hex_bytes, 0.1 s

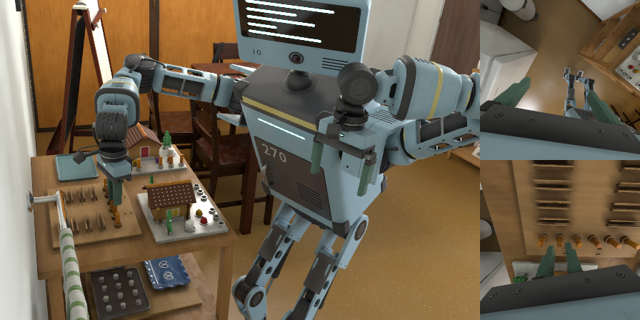R -280 666 1090, 0 100 0, -61 0 79, 21. L 247 451 881, 0 100 0, -70 0 72, 110. Base. Camera 740, 4 43 90, 100 -8 0

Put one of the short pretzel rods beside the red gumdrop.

80780383F800800800CF0800800800800800800000800800800
